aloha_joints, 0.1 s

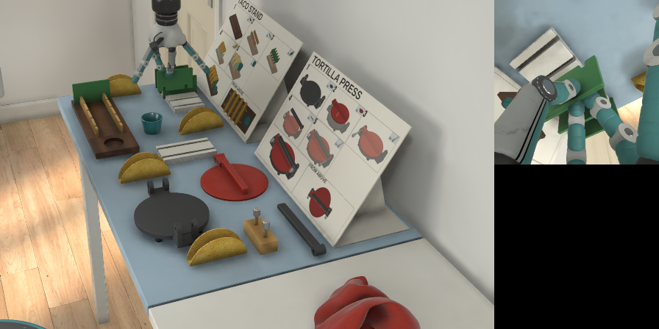R joints -3 56 75 3 47 -67, 710 47 106, 1 4 -100, 37 93 4, 2, tips 0 -7 146, 102 -33 138, 6 8 148, -6 8 147, -104 -34 137. Torso joints 827. Base. Camera -405 -1448 921, 59 62 -51, 73 -68 3
[-0.057, 0.981, 1.314, 0.050, 0.828, -1.172, 0.01, 0.000, -0.007, 0.146, 0.102, -0.033, 0.138, 0.006, 0.008, 0.148, -0.006, 0.008, 0.147, -0.104, -0.034, 0.137, 0.827, 0.000, 0.000, 0.000]

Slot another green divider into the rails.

[-0.098, 0.838, 1.549, 0.053, 0.737, -1.141, 0.03, 0.000, 0.011, 0.134, 0.101, -0.032, 0.140, -0.006, -0.008, 0.135, 0.005, -0.007, 0.135, -0.100, -0.033, 0.140, 0.827, 0.000, 0.000, 0.000]
